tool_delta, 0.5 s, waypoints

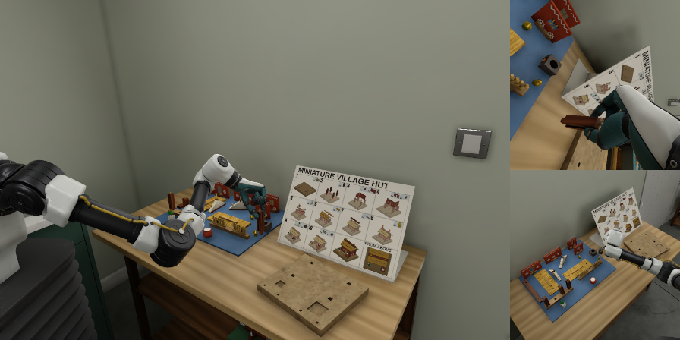R -7 512 999, 33 87 -37, 75 0 67, 7, tips 15 31 125, 15 61 126, 7 45 64, -10 41 58, -21 41 52. Base. Camera 665, -2 33 94, 100 5 0

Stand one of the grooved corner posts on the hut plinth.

R499501502500500500493t501508498i501492498m500499501r500500500l500500500 B474451500
